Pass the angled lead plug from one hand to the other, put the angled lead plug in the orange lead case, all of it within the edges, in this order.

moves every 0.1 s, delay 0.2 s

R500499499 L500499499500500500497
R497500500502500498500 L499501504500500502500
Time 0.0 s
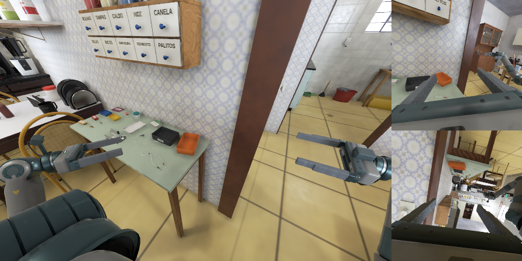C536 R591582339415507553448507415128e615631246 L428588350587507548548470417128e390645263

R492501502504499496495 L498505511499501504494
R485503505508498492500 L496511522498502508500
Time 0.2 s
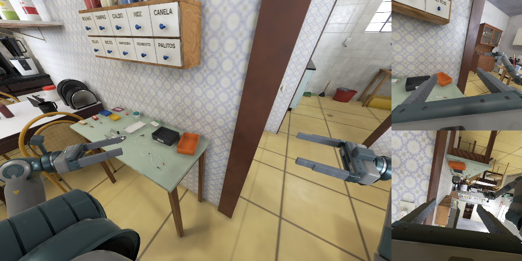C536 R591582339415507553448508415128e614631247 L428588350587507548548470417125e390645263

R479505509511497488497 L493516533497502512494
R474507512513496484500 L491520541496503515500
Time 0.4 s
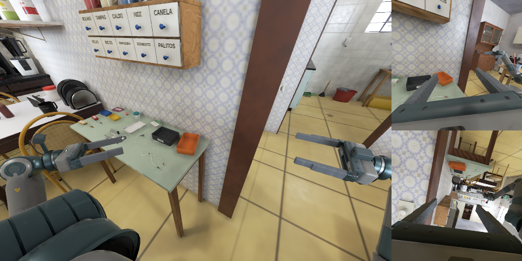C536 R589583340415508552449512415123e614631247 L427590353587511547548471417119e388643265

R471507513515495483497 L489523547495503518494
R470508513515495482500 L489525550494503519500
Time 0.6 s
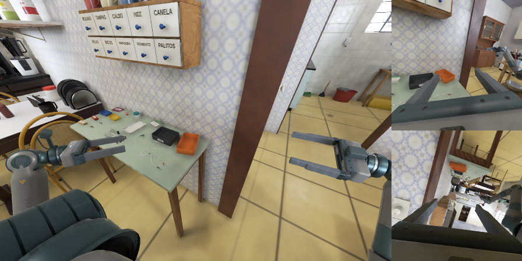C536 R585584342415511551452522415120e613630249 L426593359587518546549474417113e384640270

R470508513516495482496 L489525551494503520493
R470508513516495482500 L488525551495503520500
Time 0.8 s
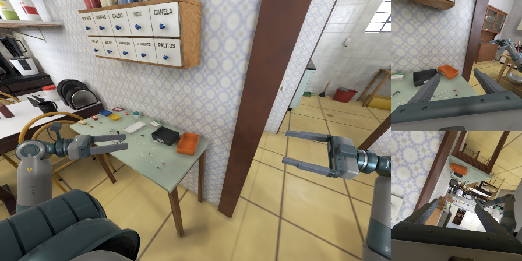C536 R580585344415516550457534416117e612630251 L425597367586528543549476416107e379635276

R471507513516495482497 L488525552495503520494
R471507513516495482500 L487525552495503520500
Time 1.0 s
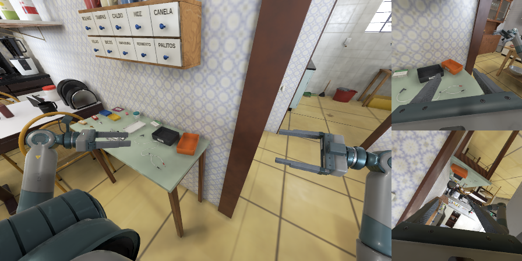C536 R576587346415520549463545419113e610629253 L423601376583538540550479416100e374629283

R472507513516495482497e489496516 L487525552495503520493
R472507513516494482500 L486524552495503520500
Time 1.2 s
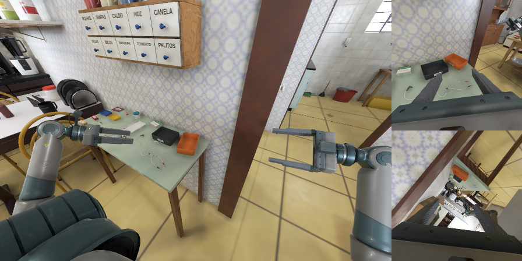C536 R571588349416524549471555422110e609628256 L421605384580548537550482415094e370622290

R472507513516494482497 L486524552495503520494
R473507513516494483500 L486523552495503520500
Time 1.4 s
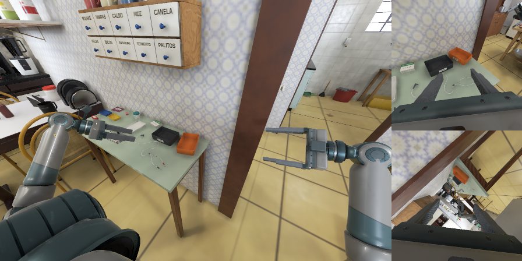C536 R567589351417528549477562425107e609628257 L420609391576555534550484415087e369619294

R473507513516493483497 L486523552495503520493
R474507512515493483500 L487522550496502519500
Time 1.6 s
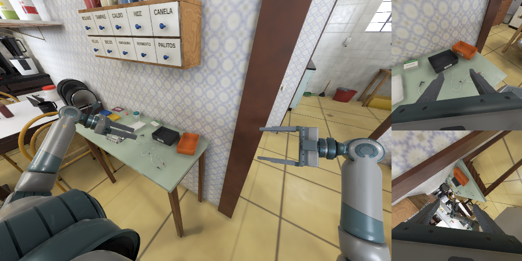C536 R562590353419533548488572432104e606627260 L417614401569566530549487414081e366607305

R476506511514493483500 L487522548496502519500
R478505509513494485497 L487519543497502517494
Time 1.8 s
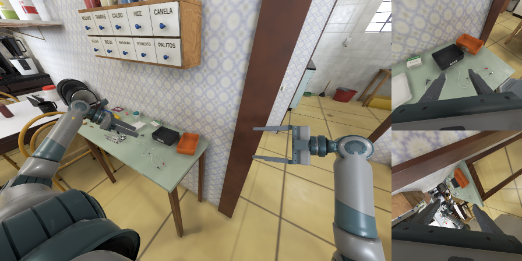C536 R559591355420535548496577437101e606627261 L416617407564572527549489413074e365602309

R483504507511495488500 L488514535497502514500
R487503505509496491500 L490510527498501511500
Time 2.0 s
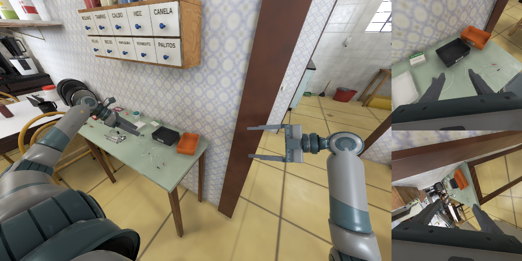C536 R554593358422540548508582444098e604625264 L414621417555580523548492413068e365589319

R490502504507497493500 L492508521499500509500
R490502504506497494500 L493507519499500508500
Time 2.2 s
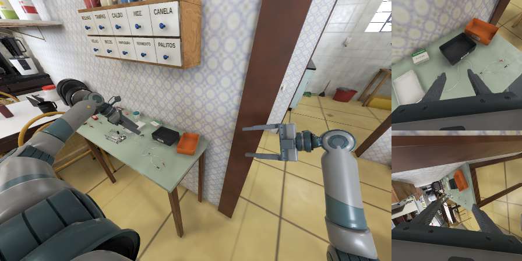C536 R551594359423542548514585449098e604624265 L412624422550584521547494412068e366581324

R490502504506497494500 L493507519499501507495
R490502504506497493497 L492508520499501508500e524509527
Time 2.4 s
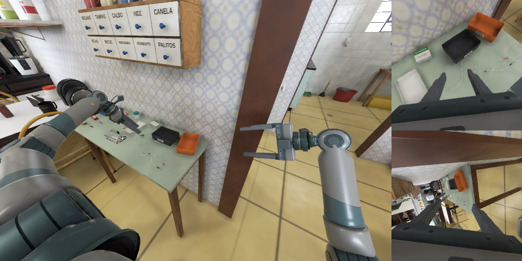C536 R550594360424543548518586452098e603624266 L411625425546586520547495412068e367577328

R489502505507497492500 L493508521499501508500e530518531
R488502505508497491500 L494509522498501509500e536522532
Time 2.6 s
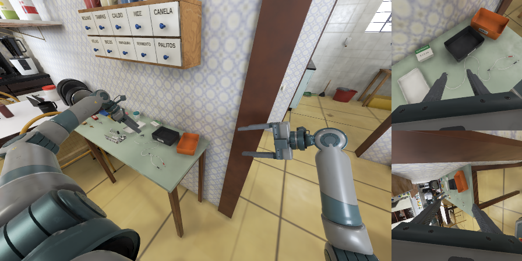C536 R548595361424544548522587455095e603624267 L410626429543588519547496412063e370577331

R488502505508496491500 L495508523498502509497e538516532
R488502505508496492500 L495508522498502509500e538510533
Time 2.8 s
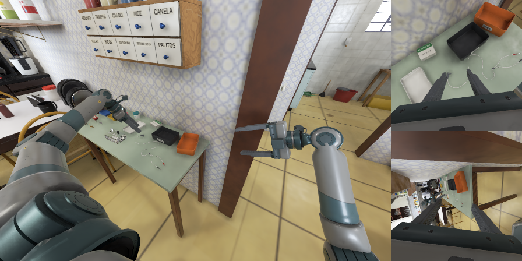C536 R546595362426546549527587459095e602623268 L408628432539590518546498411063e375580336

R491501504506497493500 L496507518498501508500
R494501502504498496500 L498504511
